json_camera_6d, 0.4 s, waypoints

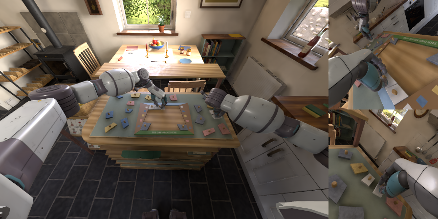R 374 32 761, 7 65 76, 92 -35 21, 1, tips 22 47 153, 33 70 155, 9 67 154. L -37 -35 848, 5 68 73, -96 -18 23, 17, tips 22 -41 152, 35 -79 155, 9 -78 154. Base. Head 0 49. Camera 662, 0 -66 -75
{"right": {"position": [0.374, 0.032, 0.761], "rotation": [-0.396, -0.682, 0.616, 0.916, -0.345, 0.206], "gripper": 0.001, "thumb": [0.022, 0.047, 0.153], "index": [0.033, 0.070, 0.155], "middle": [0.009, 0.067, 0.154]}, "left": {"position": [-0.037, -0.035, 0.848], "rotation": [-0.287, 0.712, -0.642, -0.957, -0.177, 0.231], "gripper": 0.017, "thumb": [0.022, -0.041, 0.152], "index": [0.035, -0.079, 0.155], "middle": [0.009, -0.078, 0.154]}, "base": [0.000, 0.000, 0.000], "head": [0.002, 0.850]}

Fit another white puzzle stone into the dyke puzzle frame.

{"right": {"position": [0.338, 0.007, 0.755], "rotation": [-0.705, -0.523, 0.480, 0.707, -0.570, 0.418], "gripper": 0.000, "thumb": [0.022, 0.051, 0.152], "index": [0.033, 0.067, 0.154], "middle": [0.009, 0.065, 0.153]}, "left": {"position": [-0.038, -0.044, 0.838], "rotation": [-0.278, 0.713, -0.644, -0.959, -0.171, 0.225], "gripper": 0.032, "thumb": [0.022, -0.029, 0.154], "index": [0.035, -0.082, 0.155], "middle": [0.009, -0.082, 0.155]}, "base": [0.000, 0.000, 0.000], "head": [0.001, 0.848]}
